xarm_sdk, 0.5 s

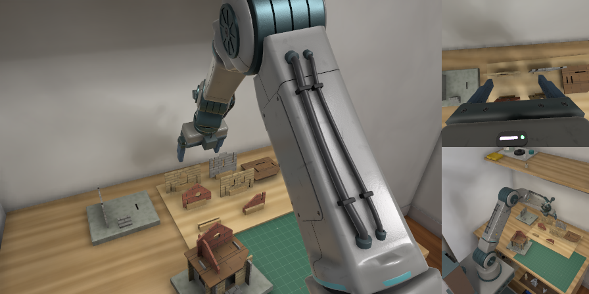R 706 -61 142, 44 1 -90, 2 -100 0, 99. Base. Camera 23 202 592, 77 -38 -51, -43 -90 1
arm.set_servo_cartesian([705.7, -61.3, 141.8, -180.0, -26.3, 1.3])
arm.set_gripper_position(763)
base.move(0.0, 0.0, 0.0)

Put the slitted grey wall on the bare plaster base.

arm.set_servo_cartesian([711.1, -153.9, 115.4, -180.0, -26.8, 1.8])
arm.set_gripper_position(840)
